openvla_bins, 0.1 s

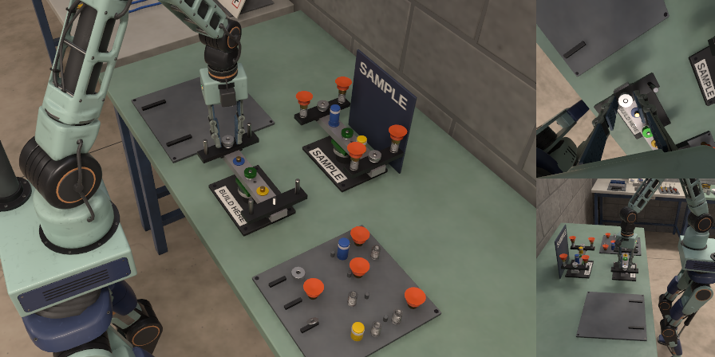R -95 -100 1443, 1 70 71, 97 -18 17, 37. Base. Camera 1935, 0 -70 -72

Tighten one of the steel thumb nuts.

128 128 128 128 100 99 68 128 128 128
